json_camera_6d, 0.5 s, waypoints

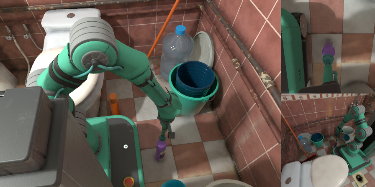R 107 220 999, 2 58 81, 96 -24 16, 40. Camera 1220, -1 -59 -81
{"arm": {"position": [0.107, 0.220, 0.999], "rotation": [-0.286, -0.775, 0.563, 0.958, -0.241, 0.156], "gripper": 0.040}}

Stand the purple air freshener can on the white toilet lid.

{"arm": {"position": [0.108, 0.257, 1.049], "rotation": [-0.286, -0.776, 0.563, 0.958, -0.240, 0.156], "gripper": 0.000}}
